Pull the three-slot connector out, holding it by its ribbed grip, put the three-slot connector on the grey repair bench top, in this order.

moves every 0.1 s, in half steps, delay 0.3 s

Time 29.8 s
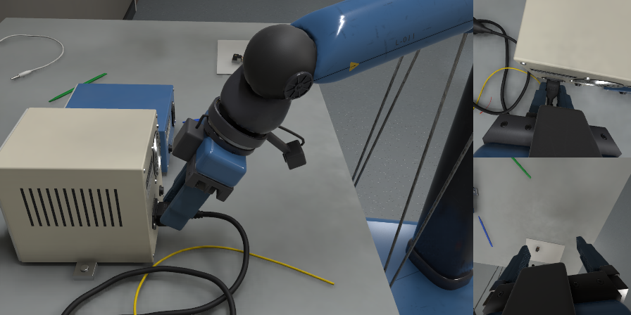C536 R467563504500600500459500591094e544527502 L483600357450586499498500600025e584523386

L546498501
L532498499
L514502501
hold
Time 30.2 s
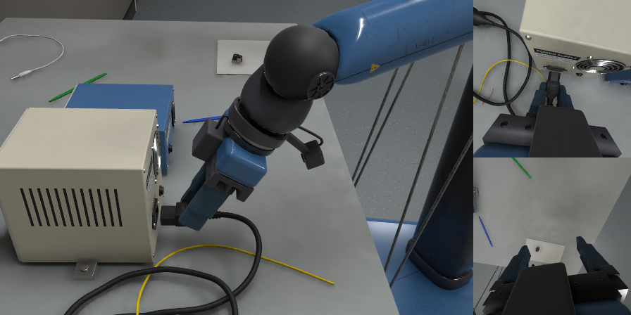C536 R468563504500600500459500591094e544527502 L490600357450587499498500600025e589526387

hold
hold
L499508514
L497520526
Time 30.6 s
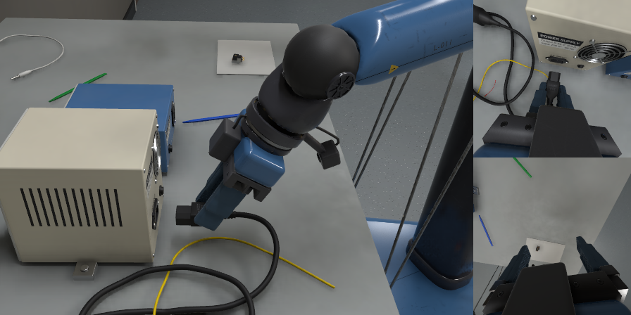C536 R468563504500600500459500591094e545527502 L493600357450587499498500600025e593528388

L493528535
L490530537
L491526531
L494522521
